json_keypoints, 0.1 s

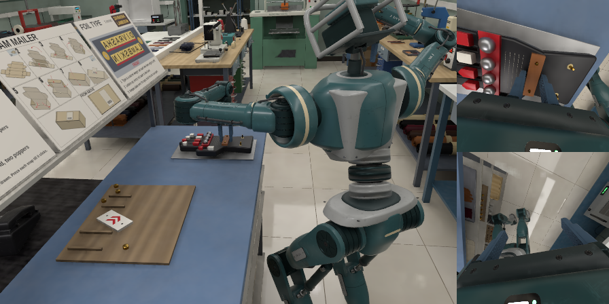R 312 -310 321, 0 0 -100, 0 -100 0, 110. L 486 214 46, -1 0 -100, -56 -83 1, 29. Base. Camera -787 800 646, 82 -38 -43, -44 -90 -5
{"right": {"points": [311.5, -310.5, 441.4, 311.7, -245.2, 321.5, 311.6, -375.2, 321.2]}, "left": {"points": [486.9, 214.4, 166.2, 471.9, 193.9, 46.5, 499.3, 234.2, 46.0]}, "base": [0.0, 0.0, 0.000]}

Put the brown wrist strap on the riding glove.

{"right": {"points": [312.0, -310.5, 441.3, 312.1, -245.2, 321.5, 312.0, -375.2, 321.2]}, "left": {"points": [487.4, 214.5, 171.2, 469.4, 190.2, 51.6, 501.9, 238.0, 50.9]}, "base": [0.0, 0.1, 0.000]}
